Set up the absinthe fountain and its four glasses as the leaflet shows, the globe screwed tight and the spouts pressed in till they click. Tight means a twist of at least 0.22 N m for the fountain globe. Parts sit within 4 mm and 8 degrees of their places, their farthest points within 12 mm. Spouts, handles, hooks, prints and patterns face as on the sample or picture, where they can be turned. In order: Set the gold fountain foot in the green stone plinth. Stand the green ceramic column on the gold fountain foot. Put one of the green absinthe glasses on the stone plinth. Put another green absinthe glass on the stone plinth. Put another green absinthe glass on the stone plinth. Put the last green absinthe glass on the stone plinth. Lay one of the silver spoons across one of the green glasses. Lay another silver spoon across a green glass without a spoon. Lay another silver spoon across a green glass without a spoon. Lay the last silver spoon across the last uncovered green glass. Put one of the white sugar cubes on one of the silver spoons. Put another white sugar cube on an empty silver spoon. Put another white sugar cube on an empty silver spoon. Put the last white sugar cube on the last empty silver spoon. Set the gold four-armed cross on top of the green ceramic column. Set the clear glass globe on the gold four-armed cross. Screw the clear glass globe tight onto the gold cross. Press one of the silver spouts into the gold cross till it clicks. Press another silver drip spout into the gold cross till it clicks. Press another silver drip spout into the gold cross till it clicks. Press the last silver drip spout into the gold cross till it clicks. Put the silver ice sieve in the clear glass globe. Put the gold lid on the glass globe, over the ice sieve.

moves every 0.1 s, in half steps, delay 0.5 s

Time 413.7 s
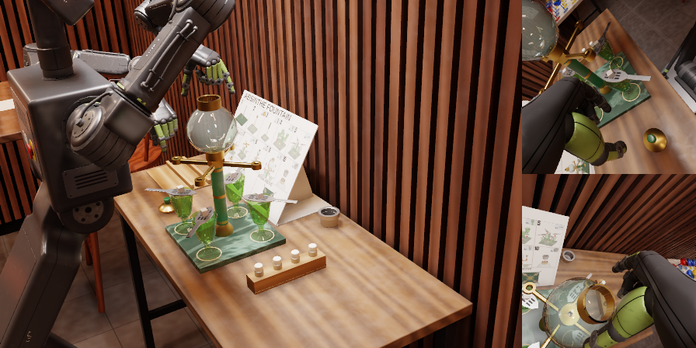C525 R461611603501600500599499489072t515488623i515606623m506543578r490540566l478539559e471548540 L416661646500600500450500587030t515484625i515422626m507456574r490460566l479461560e334601673

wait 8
R515486484500490500500t500512501i500488502
R534476471500478500500t500517502i500481502
R556484453497462500500t500516501
R571504442494450501500t500513500i500487500
R568530439494442501500t500511500i500489500e560538392
R552548442496438499500t500505500i500495500e553548394
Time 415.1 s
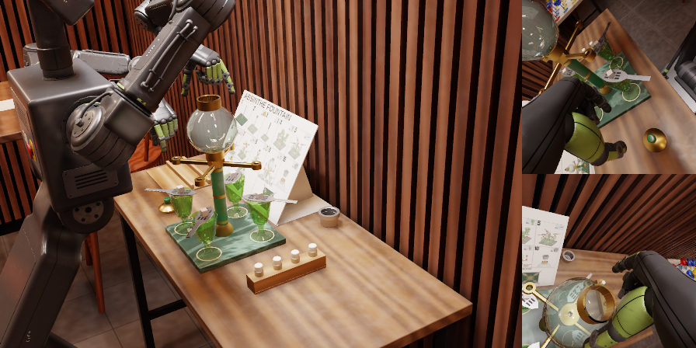C525 R461611602501600499599499489072t515488623i515605623m506544575r490540566l478539559e472548538 L416661646500600500450500587030t515484625i515422626m507456574r490460566l479461560e334601673

R535558448497436497500t500504500i500496500e547558401
R525562453497438497500t500503500e539564405
R520564457495438496500i500498500
R517564460495438496500t500504500i500494500m500500499
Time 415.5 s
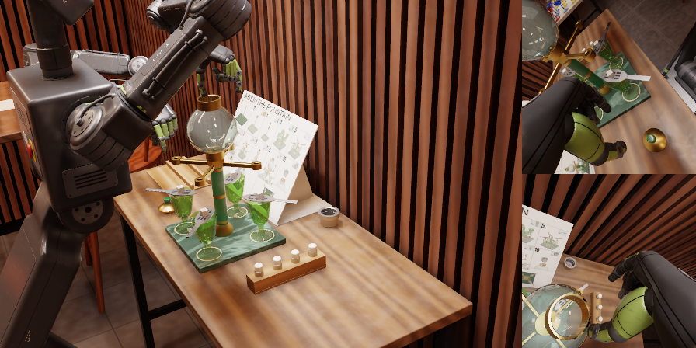C525 R476611591501600497597499526039t515509624i515583625m506544575r490540566l478539559e484553517 L416661646500600500450500587030t515484625i515422626m507456574r490460566l479461560e334601673

R514562460497436497500t501521497i502478496m500500497r500500498l501501498
R513562459497436497500t501509499i501491499m500500499r500499500l501500500
R512560460498438496500t500497500i500506500m500500501r500500501e492558421
R511560465499438494500l500500501e487550427
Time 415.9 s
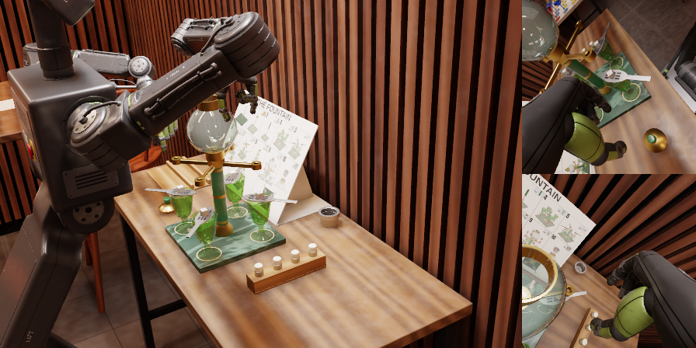C525 R482625581505600496575499567033t515514624i515579625m506544575r490540566l478539559e493566496 L416661646500600500450500587030t515484625i515422626m507456574r490460566l479461560e334601673

R511562465499436494500i499510501e484546438
R512564463499438494500e483544448
R512562463501438496500e484538459
R513564462501436496500e487534469
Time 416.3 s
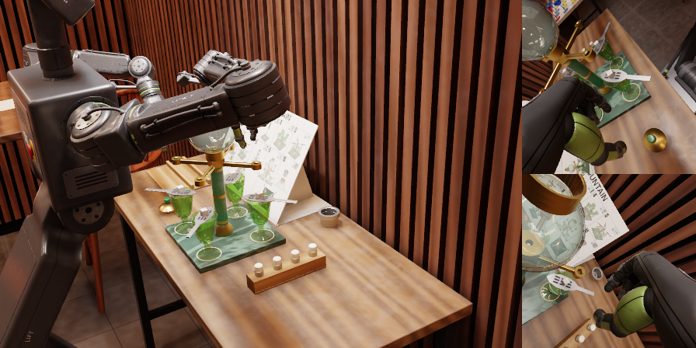C525 R485637574509600496541500591013t516526623i516565624m506543573r490540565l479539559e493581478 L416661646500600500450500587030t515484625i515422626m507456574r490460566l479461560e334601673

R515566463502438494500e491532477
R515568463504438493500
R518572463502438494500
R520578460502436494500
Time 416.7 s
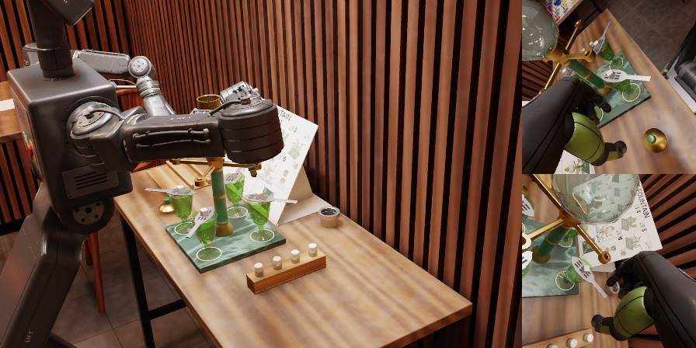C525 R488651566513599501496500600030t515516624i515578625m506543574r490540566l479539559e490590467 L416661646500600500450500587030t515484625i515422626m507456574r490460566l479461560e334601673

R522586461502438494500
R525590463504442495500e512540523
R520578472504454495500e513532526
R512562482503468497500e511526524
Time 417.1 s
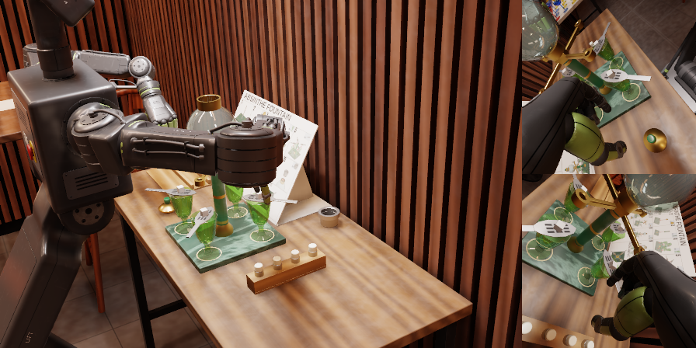C525 R491666559514599508452499588030t515516624i515578625m506543574r490540566l479539559e489598464 L416661646500600500450500587030t515484625i515422626m507456574r490460566l479461560e334602673

R505536491500482497500
hold
hold
hold
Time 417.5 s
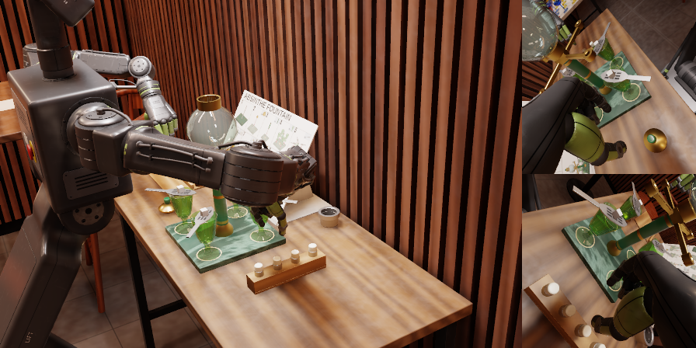C525 R496687550511598517418499557030t515516624i515578625m506543574r490540566l479539559e491606468 L416661646500600500450500587030t515484625i515422626m507456574r490460566l479461560e334601673

hold
hold
hold
hold
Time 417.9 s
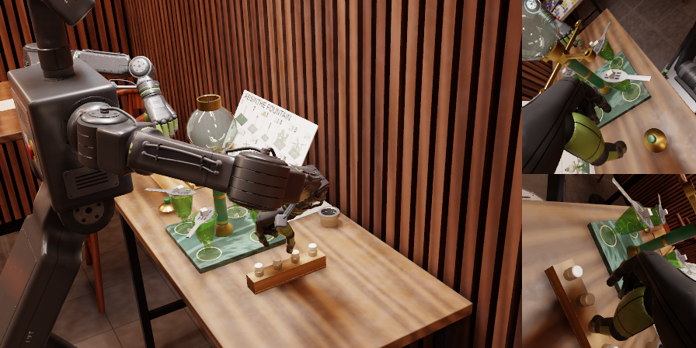C525 R497692549510598518414500550030t515516624i515578625m506543574r490540566l479539559e492609470 L416661646500600500450500587030t515484625i515422626m507456574r490460566l479461560e334601673

R499498502
hold
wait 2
R497514495t500506500i500495500
R495530491
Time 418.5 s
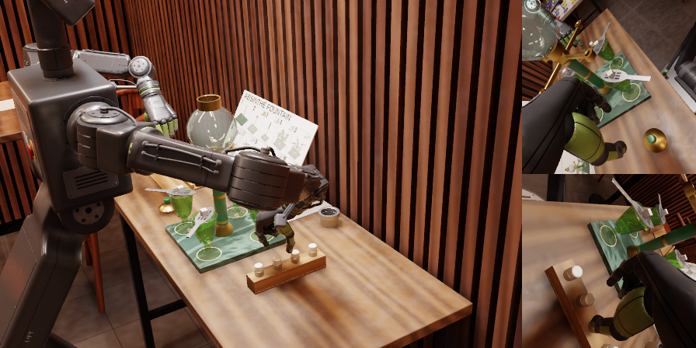C525 R497691550511598517414500551030t515516624i515578625m506543574r490540566l479539559e492609470 L416661646500600500450500587030t515484625i515422626m507456574r490460566l479461560e334601673

R496536492
R500534497t500504500i500495500
R500528497t500504500
R498518499i500496500
R500508500t500504500i500495500
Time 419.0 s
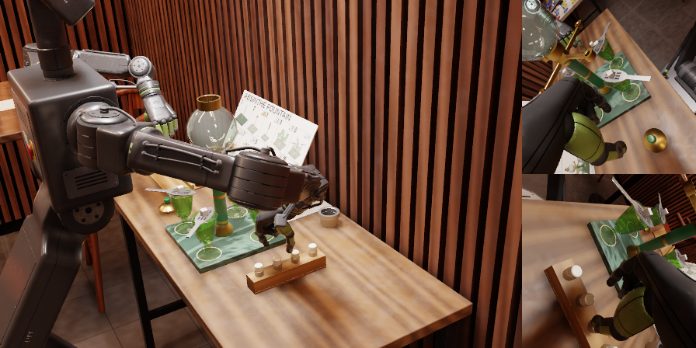C525 R496694549510598517414500551027t515518624i515576625m506543574r490540566l479539559e492610471 L416661646500600500450500587030t515484625i515422626m507456574r490460566l479461560e334601673

Rt500504500
Rt500504500i500495500
Rt500504500i500495500
Rt500504500i500495500
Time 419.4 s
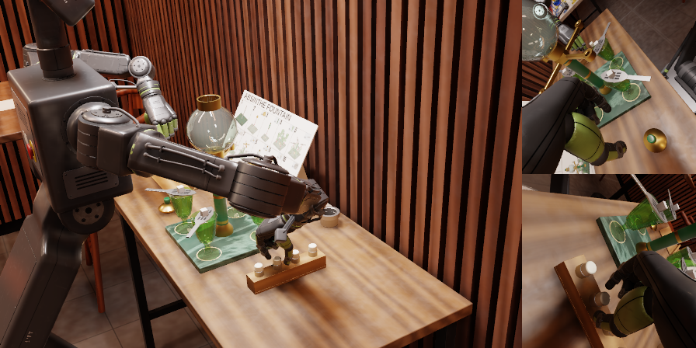C525 R496701548510598517414500550019t515523624i516571625m506543574r490540566l479539559e492613472 L416661646500600500450500587030t515484625i515422626m507456574r490460566l479461560e334601673

Rt500504500i500495500
Rt500504500i500499500
Rt500507498i501492498m500500499r500500499
Rt501513496i502486495m500500497r500500497l500500497
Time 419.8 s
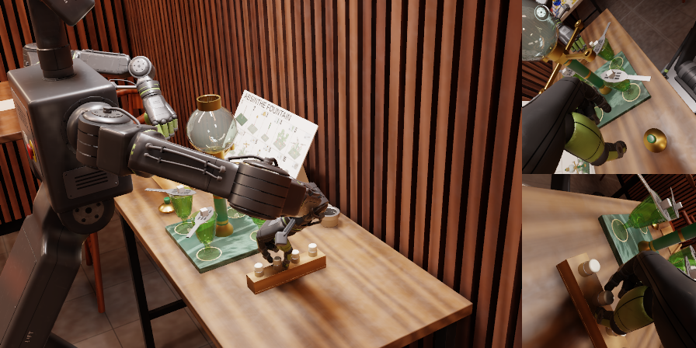C525 R496702549510598517414500551012t515528624i516566625m506543574r490540566l479539559e492614472 L416661646500600500450500587030t515484625i515422626m507456574r490460566l479461560e334601673

Rt501515495i502483494
Rt501516495i502483494m500500497r500500497l501500497
Rt502517494i503482494m500500497r500500497l501501498
Rt502518494m500500497r500500497l501501498
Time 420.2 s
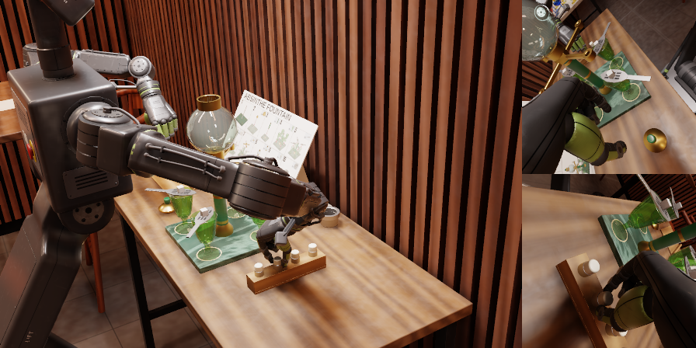C525 R496701549511598517414500551008t515531625i516563626m506543574r490540566l479539559e492614472 L416661646500600500450500587030t515484625i515422626m507456574r490460566l479461560e334601673

Rm500500497r500500497l500500498
Rt502519494i503481493m500500497r500500497l500500498
Rt502519493m500500497l500500498
Rt502520493i503480492m500500497r500501497l500501498
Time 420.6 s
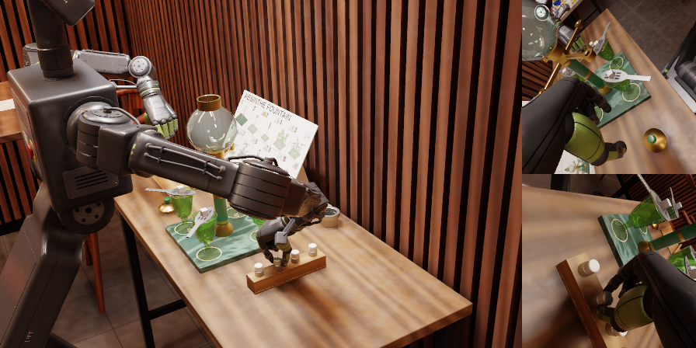C525 R496701549510598518414500551006t515532624i515561625m506544571r490540562l479540556e492614472 L416661646500600500450500587030t515484625i515422626m507456574r490460566l479461560e334601673

R498496499t502521492m500500497l500501498
R497480497i504479491m500500497
R496460499t502522492m500501498r499501499l500501499e499480492
R484440507501494498500i504478491m500501498e501470493
R468428517500486500500t502524491i504477490r499501499e503470497
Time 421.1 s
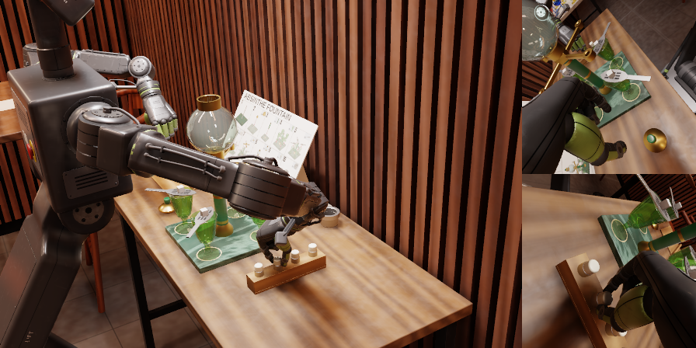C525 R496701549510598518414500551005t515532624i515561625m506544566r490540558l479540553e492614472 L416661646500600500450500587030t515484625i515422626m507456574r490460566l479461560e334601673

R449420528500472500500t503526489i504474488r500502499e510470513
R437416536500460500500t503527489e517470532
R433412538499452502500e521466543
R436410538499446502500e526464557
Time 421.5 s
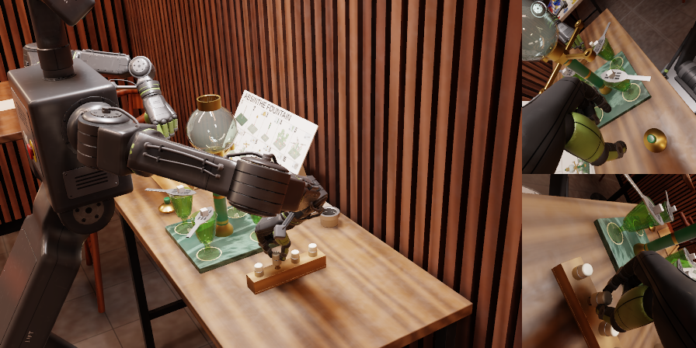C525 R495694549511598518413500549005t515532624i516560625m506545563r490542557l478542551e492610471 L416661646500600500450500587030t515484625i515422626m507456574r490460566l479461560e334601673

R438408537500442500500e524466566
R438410535500442500500e520464573
R437410536500444500500e517460584
R434414536497446500500e512460593
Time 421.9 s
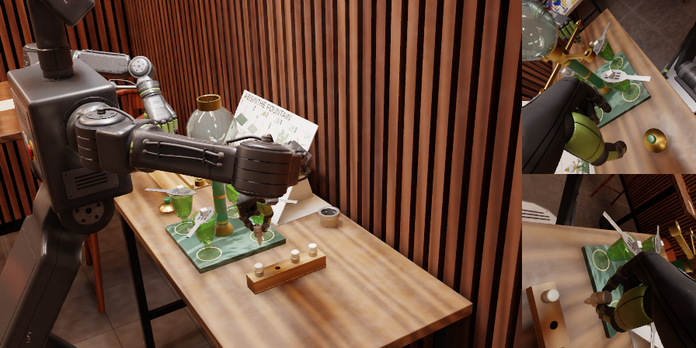C525 R483676557505598520403500524005t515533624i518560625m506545562r490543556l478542551e495603476 L416661646500600500450500587030t515484625i515422626m507456574r490460566l479461560e334601673

R433422538499452502500e506460590
R434438539500462500500t505526489
R444462534500474500500
R456484526500484500500
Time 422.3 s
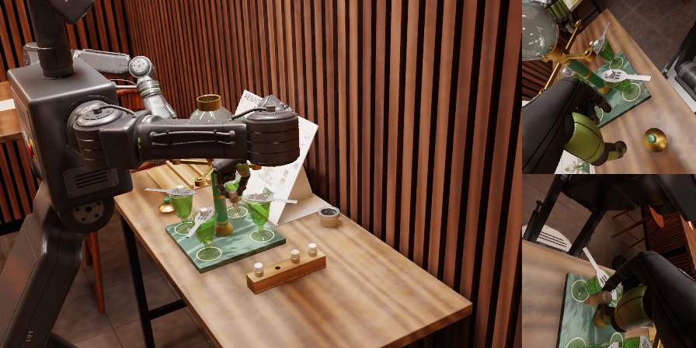C525 R469657565497598521402500482005t514533624i518560625m506545562r490543556l478542551e499595491 L416661646500600500450500587030t515484625i515422626m507456574r490460566l479461560e334601673

R474496513502492501500
Rt506526489
hold
hold
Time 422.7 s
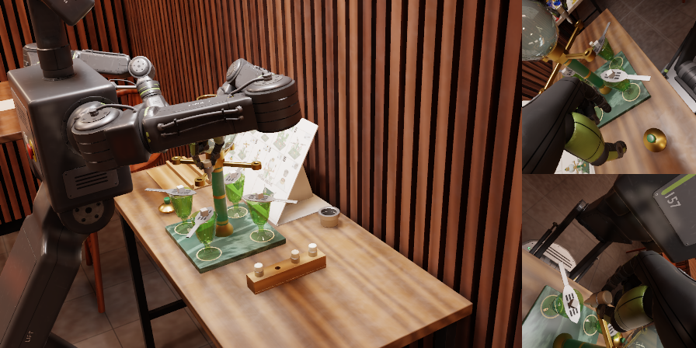C525 R456644574491598518411500454005t515533624i518561625m506545562r490543556l478542551e500588510 L416661646500600500450500587030t515484625i515422626m507456574r490460566l479461560e334601673

hold
hold
R496512502
R493526502e501508508
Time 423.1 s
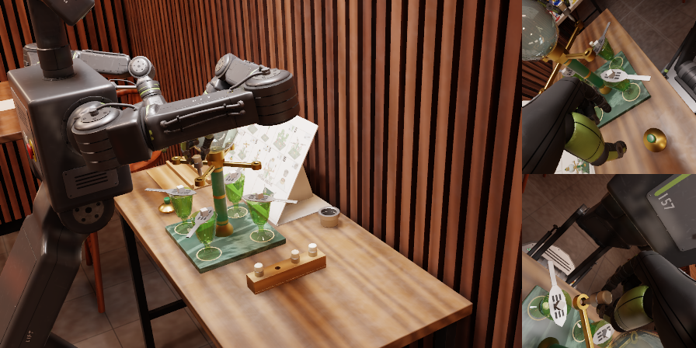C525 R452643576490598518413500450005t516533624i518561625m506545562r490543556l478542551e500588513 L416661646500600500450500587030t515484625i515422626m507456574r490460566l479461560e334601673

R494530501
R497524497
R500512497
R500502497
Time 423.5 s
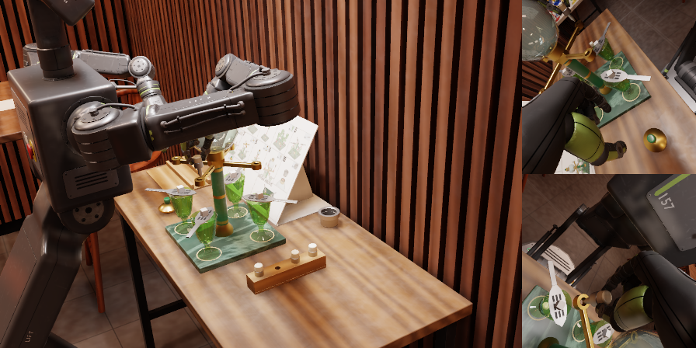C525 R452644577490598518413500451005t516533624i518561625m506545562r490543556l478542551e500588514 L416661646500600500451500587030t515484625i515422626m507456574r490460566l479461560e334601673

hold
hold
hold
hold
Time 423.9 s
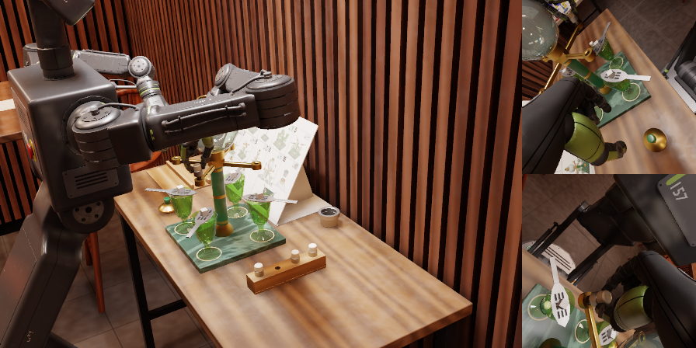C525 R451650577490598518413500451005t517533624i518561625m506545562r490543556l478542551e500591515 L416661646500600500450500587030t515484625i515422626m507456574r490460566l479461560e334601673

R499498494
Rt505526489
hold
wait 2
R500500497
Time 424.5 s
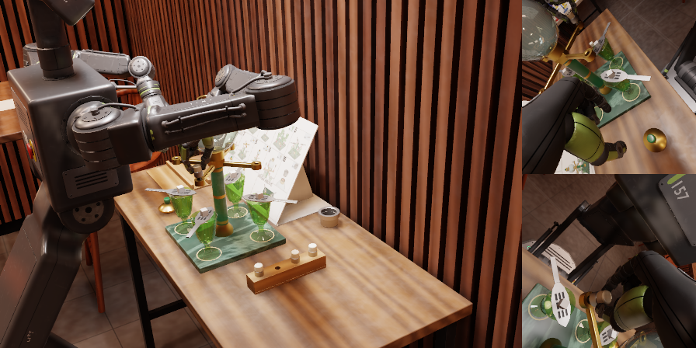C525 R451650577490598518413500451005t517533624i518561625m506545562r490543556l478542551e500591515 L416661646500600500450500587030t515484625i515422626m507456574r490460566l479461560e334601673

R500506497
R500510497
R500510497
R500510497
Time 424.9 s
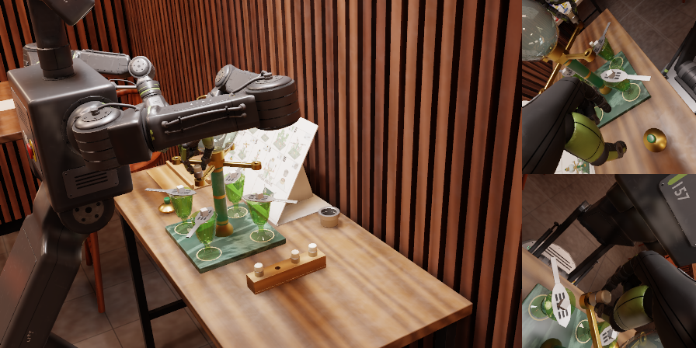C525 R451650577490598518413500451005t518533624i518560625m506545562r490543556l478542551e500591514 L416661646500600500450500587030t515484625i515422626m507456574r490460566l479461560e334601673

R498510496
R498514496
R500518497
R500522497
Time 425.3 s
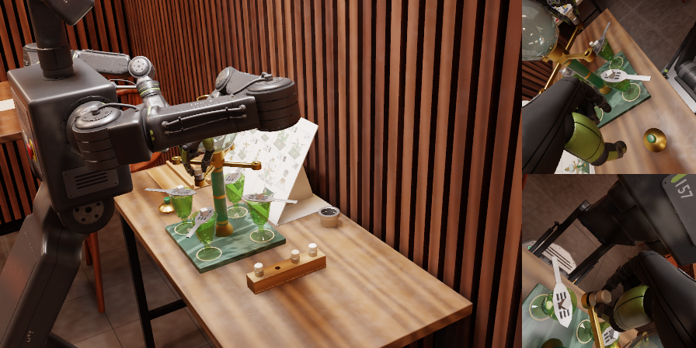C525 R452651577490598518413500451005t518533624i518560625m506545562r490543556l478542551e500592515 L416661646500600500450500587030t515484625i515422626m507456574r490460566l479461560e334601673

R500526497t501527489
R500530497
R501498498
hold
